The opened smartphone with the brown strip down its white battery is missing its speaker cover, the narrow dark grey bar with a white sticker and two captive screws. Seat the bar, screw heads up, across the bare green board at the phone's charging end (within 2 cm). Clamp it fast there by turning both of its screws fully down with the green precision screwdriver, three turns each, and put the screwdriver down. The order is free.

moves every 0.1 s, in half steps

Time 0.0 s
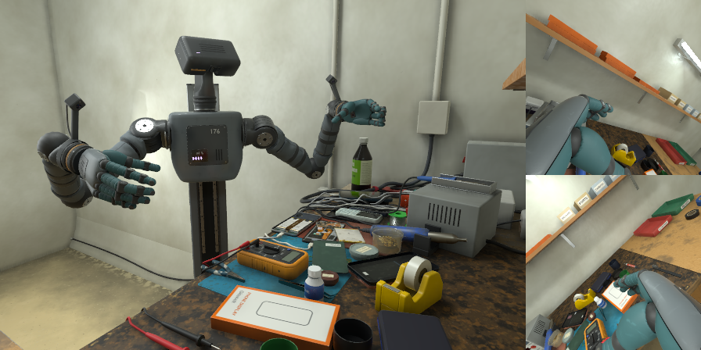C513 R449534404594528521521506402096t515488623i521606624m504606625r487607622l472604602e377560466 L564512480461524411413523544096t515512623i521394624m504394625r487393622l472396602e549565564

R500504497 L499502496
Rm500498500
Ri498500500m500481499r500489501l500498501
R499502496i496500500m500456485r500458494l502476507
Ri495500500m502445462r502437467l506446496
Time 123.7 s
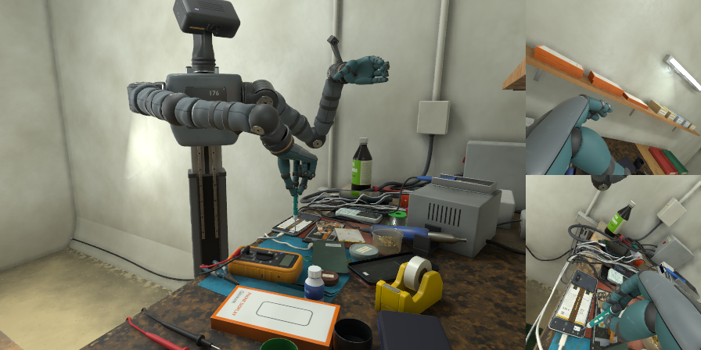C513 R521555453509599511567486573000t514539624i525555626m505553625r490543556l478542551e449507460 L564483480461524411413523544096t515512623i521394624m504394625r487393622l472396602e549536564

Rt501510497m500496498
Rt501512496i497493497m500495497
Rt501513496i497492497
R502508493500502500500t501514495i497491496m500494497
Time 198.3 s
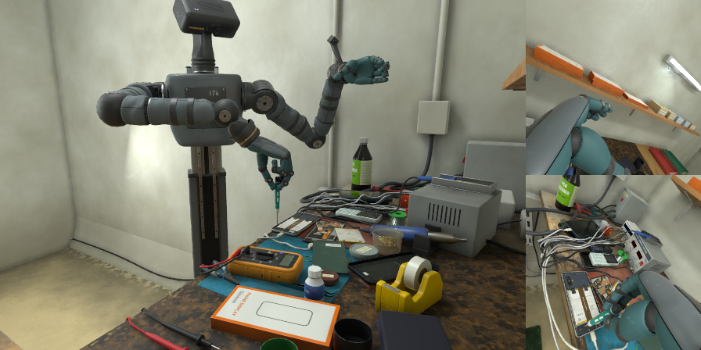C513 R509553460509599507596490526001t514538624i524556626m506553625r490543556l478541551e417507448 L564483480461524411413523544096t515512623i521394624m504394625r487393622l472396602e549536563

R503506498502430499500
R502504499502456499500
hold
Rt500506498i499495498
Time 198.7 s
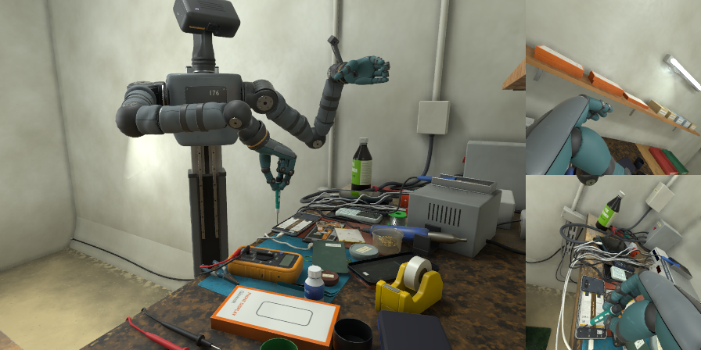C513 R510553460506599511582489556001t514538624i524556626m506553625r490543556l478541551e425512450 L564483480461524411413523544096t515512623i521394624m504394625r487393622l472396602e549536563

Rt500505499i499495499m501498500r500500501l501500501
hold
R499504496m500498499r500499502l501500502
hold
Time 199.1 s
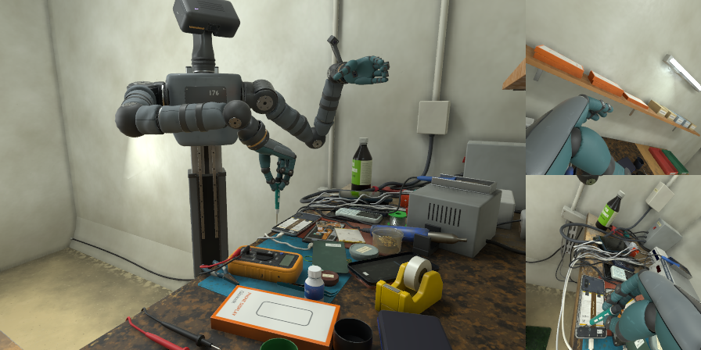C513 R510553460506599510583489555002t514537624i525555626m506553625r490543557l478541552e425512450 L564483480461524411413523544096t515512623i521394624m504394625r487393622l472396602e549536563

R499502496
R499502496
hold
hold
R495506494
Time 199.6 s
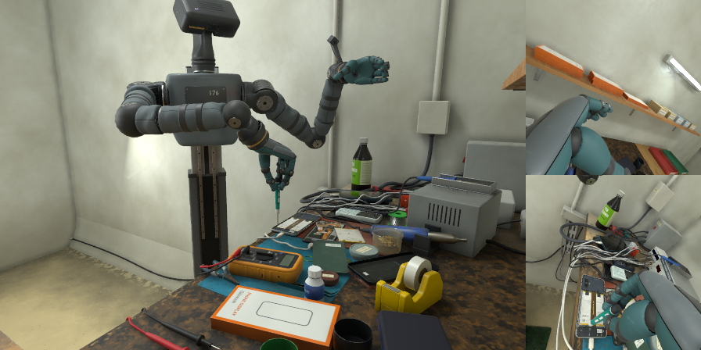C513 R510553460506599510583489555002t514538624i525555626m506553625r490542558l479541553e425512450 L564483480461524411413523544096t515512623i521394624m504394625r487393622l472396602e549536563

R492510493
R494512495
R498512497
R500510497
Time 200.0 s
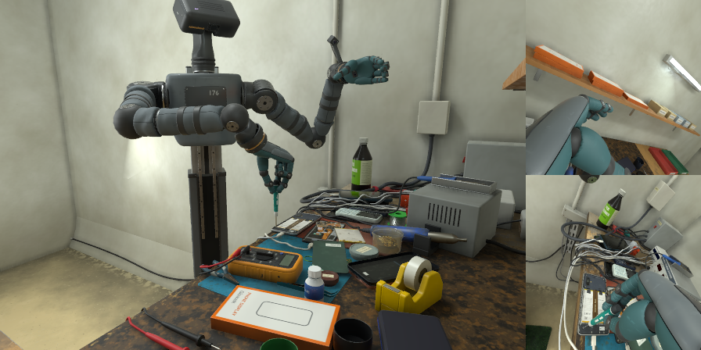C513 R509555459507599510583489555002t514538624i525555626m506553625r490542558l479541553e424513450 L564483480461524411413523544096t515512623i521394624m504394625r487393622l472396602e549536563

hold
R499506496t501506498i498495498
Rt501507498r500500499
R499506496500504500500t501508498i498494498m500497499l500500499
R498506497498528501500r500501498
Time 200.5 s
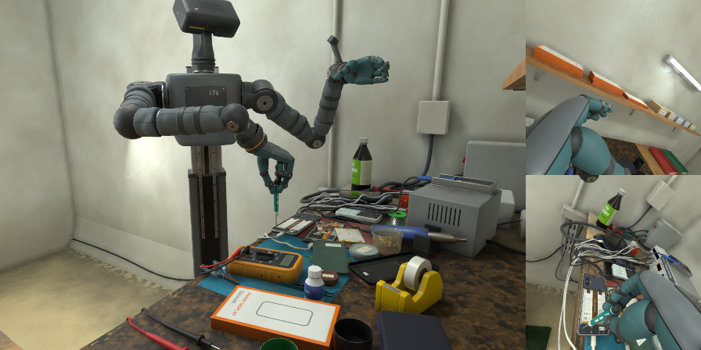C513 R509555459507599510583488554002t514538624i524555626m506553625r490542558l478541553e424513450 L564483480461524411413523544096t515512623i521394624m504394625r487393622l472396602e549536563

R493508498498554501500l500500499
R492508499500566500500e445468487
R494506502500564500500e463468491
R497506502500562500500
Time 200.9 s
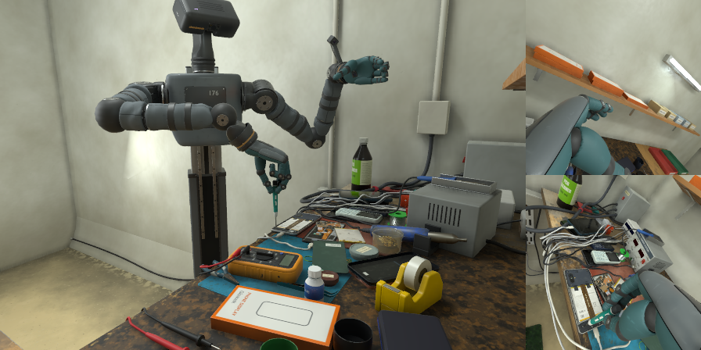C513 R508555460510599505598490514001t514538624i524555626m506553625r490543557l478541552e414509448 L563483480461524411413523544096t515512623i521394624m504394625r487393622l472396602e549536563

R498506501502564499500
R498506501502566499500
R498506501500568500500
R500506500500570500500
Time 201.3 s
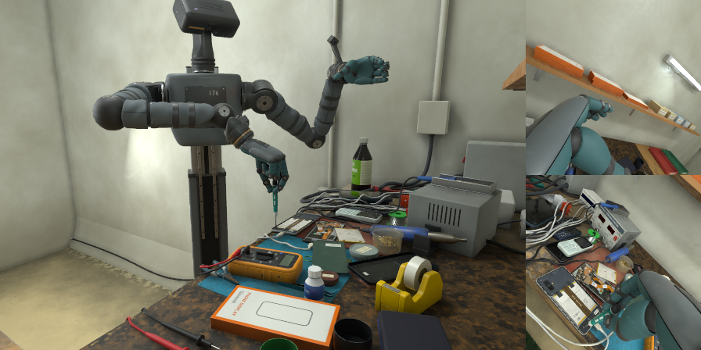C513 R508555461512599500594489467001t514538624i524555626m506553625r490543557l478541552e415509448 L564483480461524411413523544096t515512623i521394624m504394625r487393622l472396602e549536563

R502506499500572500500
R500506500500572500500
R500506500500570500500
R501506502500570500500
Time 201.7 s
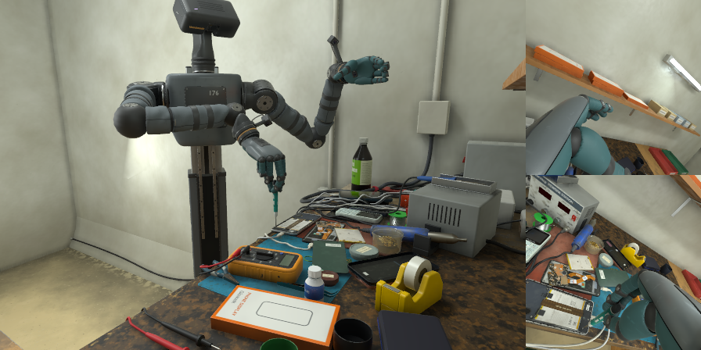C513 R508555461511599495564489424001t514538624i524555626m506553625r490543557l478541552e426513451 L564483480461524411413523544096t515512623i521394624m504394625r487393622l472396602e549536563

R501506502498572501500
R500506500498572501500
R500506500500570500500e578504539
R500506500500552500500
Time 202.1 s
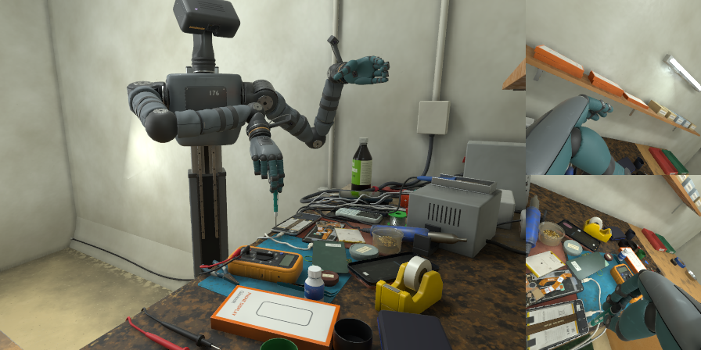C513 R509555461507599490517489402001t514538624i524555626m506553625r490543557l478541552e442516457 L564483480461524411413523544096t515512623i521394624m504394625r487393622l472396602e549536563

hold
R498506497501506502500
hold
hold
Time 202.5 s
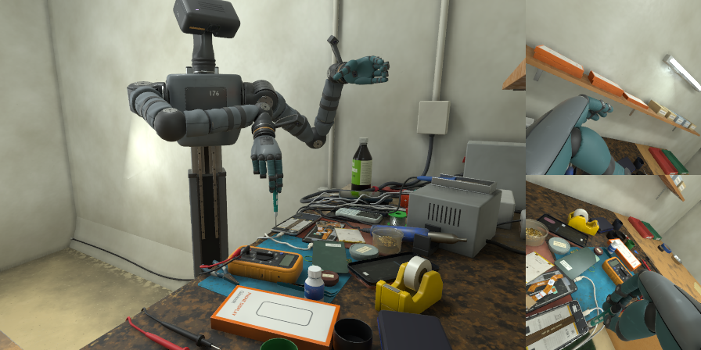C513 R508555461505599489507489401001t514538624i524555626m506553625r490543557l478541552e445516459 L564483480461524411413523544096t515512623i521394624m504394625r487393622l472396602e549536563

R500504500
R502496499e508484501
R499490496500494500500e504472495
R498492494499462498500t500505498i499495498m500499499
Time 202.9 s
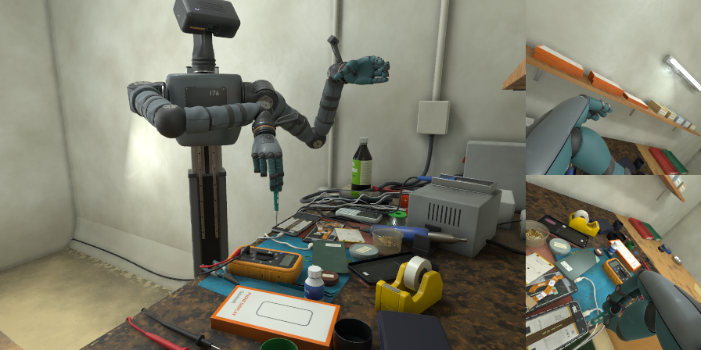C513 R509554461505599489509489401002t514538624i524555626m506553625r490543557l478541552e445513458 L564483480461524411413523544096t515512623i521394624m504394625r487393622l472396602e549536563

R495498494500426500500r500500501
R492500493500410500500l501500501
R494502492502408499500t502506498m500497499e409480466
R497502492502408499500i498495498e413480475
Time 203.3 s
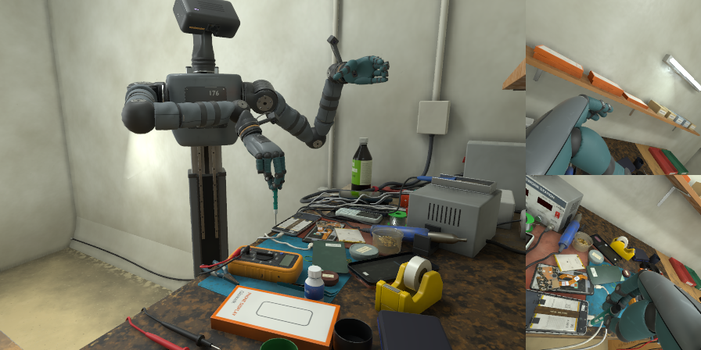C513 R508553461510599494564489424002t514538624i525555626m506554625r490543558l479541552e426510450 L563483480461524411413523544096t515512623i521394624m504394625r487393622l472396602e549536563

R498502494500410500500t502507498e428482485
R501504494500416500500t501508498r500500499l500500499
R500502493502424499500i498494498
R500502493502430499500r500500498
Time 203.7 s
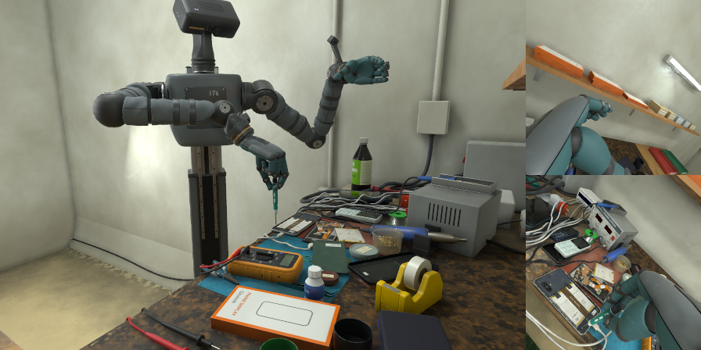C513 R508554460511599502597489477002t515538624i524556626m506553625r490543557l478541552e413506448 L564483480461524411413523544096t515512623i521394624m504394625r487393622l472396602e549536563

R501500492502436499500
R503502490500440500500
R504502492500438500500
R504504495500432500500e536546511
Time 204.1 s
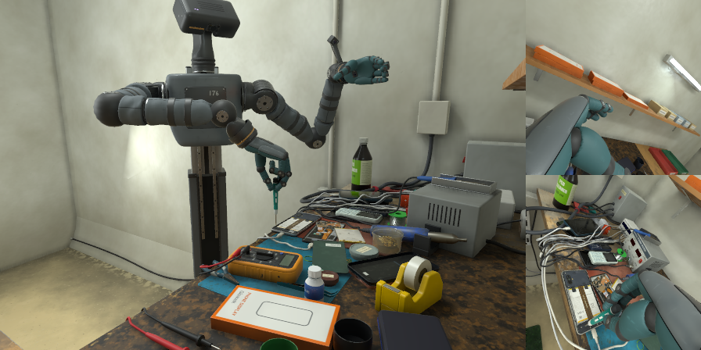C513 R508553459509599507597490523002t515538624i524556626m506553625r490543556l478541551e416507448 L564483480461524411413523544096t515512623i521394624m504394625r487393622l472396602e549536563

R502504496502428499500
R500504497500450497500
R500502497499480498500
Rt500506498i499494498
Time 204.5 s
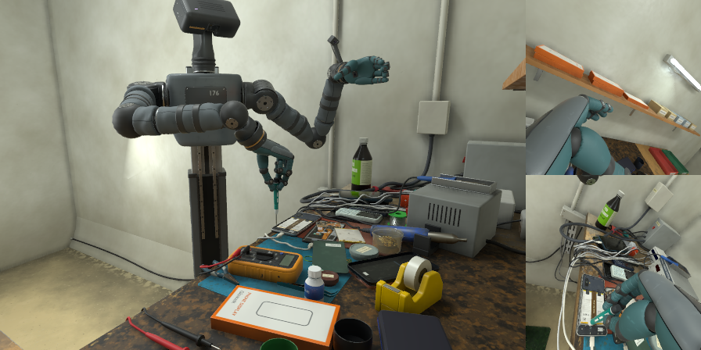C513 R509554460507599510583488555002t515538624i524556626m506553625r490543556l478541551e424513450 L564483480461524411413523544096t515512623i521394624m504394625r487393622l472396602e549536563

Rt500505498i499495498m500498499r500500501
R498504494500500500500l500500501
R500506493r500500502
R500510493
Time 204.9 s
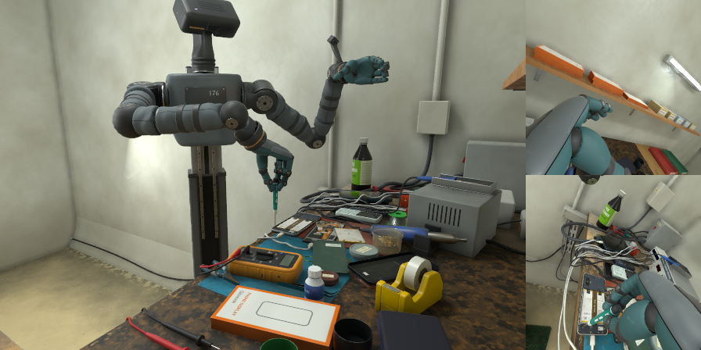C513 R508554459507599510582489555002t515537624i525555626m506553625r490543557l478541552e424513450 L564483480461524411413523544096t515512623i521394624m504394625r487393622l472396602e549536563

R501512494
R501514494
R499510496
hold
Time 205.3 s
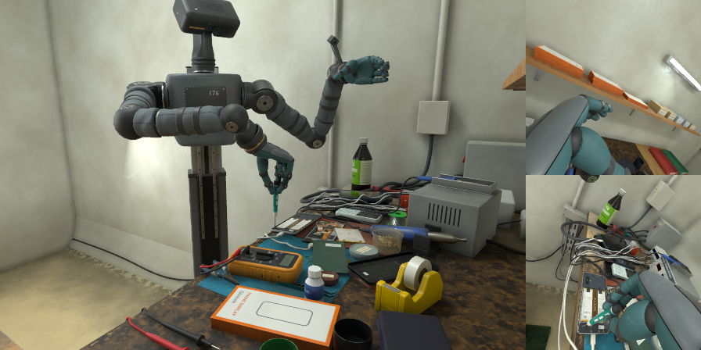C513 R509555459507599510582488555002t515538624i525555626m506553625r490543558l478541552e424514450 L564483480461524411413523544096t515512623i521394624m504394625r487393622l472396602e549536563

Rt500507498
Rm500498499r500500499
Rt500508498m500497499
R499504496r500500498l500500499
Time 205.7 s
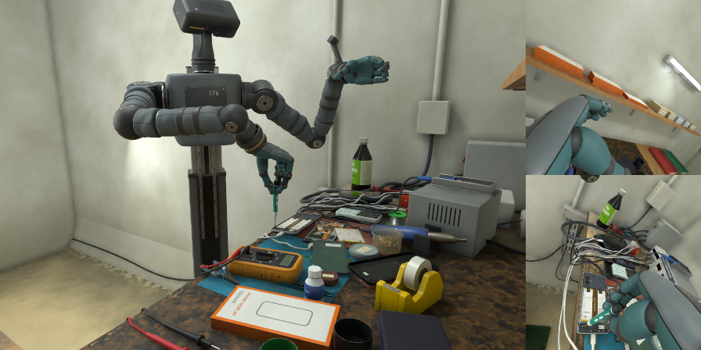C513 R509555459507599510582488555001t514538624i525555626m506553625r490543558l478541552e424514450 L564483480461524411413523544096t515512623i521394624m504394625r487393622l472396602e549536563

R499498496
R499496496i498494498
R500494497t500505499i499496499m500498499
Rr499500501l501500501
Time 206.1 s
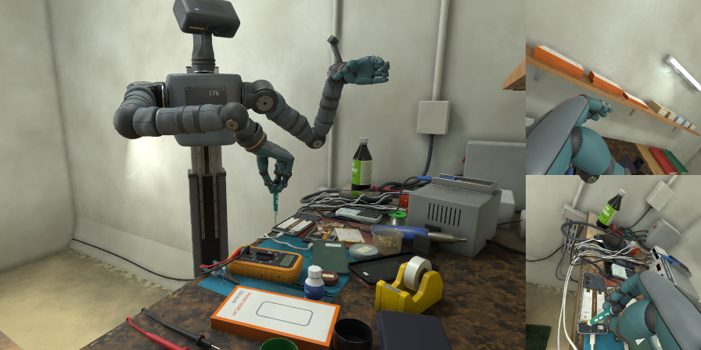C513 R509554459507599510582489555002t514538624i525556626m506553625r490542556l478541551e424513450 L564483480461524411413523544096t515512623i521394624m504394625r487393622l472396602e549536563

Rt500505498
hold
hold
R500504497
